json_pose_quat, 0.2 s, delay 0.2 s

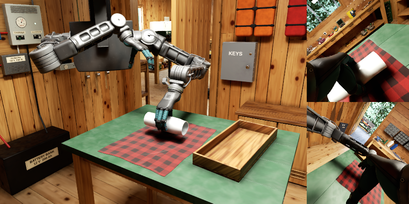R 293 168 270, 1 1 -100, 58 82 1, 96, tips 15 -12 123, 21 106 124, 4 106 125, -13 107 122. L 528 225 58, 1 1 -100, -67 74 0, 53, tips 16 -14 124, 21 -81 125, 4 -82 125, -13 -84 122. Base. Camera 1425 10 446, -94 18 -30, 19 98 -3
{"right": {"position": [0.293, 0.168, 0.270], "rotation": [0.002, 0.303, 0.953, 0.007], "gripper": 0.096, "thumb": [0.015, -0.012, 0.123], "index": [0.021, 0.106, 0.124], "middle": [0.004, 0.106, 0.125], "ring": [-0.013, 0.107, 0.122]}, "left": {"position": [0.528, 0.225, 0.058], "rotation": [0.009, -0.361, 0.932, 0.003], "gripper": 0.053, "thumb": [0.016, -0.014, 0.124], "index": [0.021, -0.081, 0.125], "middle": [0.004, -0.082, 0.125], "ring": [-0.013, -0.084, 0.122]}, "base": [0.000, 0.000, 0.000]}

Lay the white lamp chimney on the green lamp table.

{"left": {"position": [0.531, 0.228, 0.026], "rotation": [0.023, -0.351, 0.936, 0.008], "gripper": 0.038, "thumb": [0.016, -0.036, 0.120], "index": [0.021, -0.068, 0.124], "middle": [0.004, -0.076, 0.124], "ring": [-0.013, -0.082, 0.122]}}
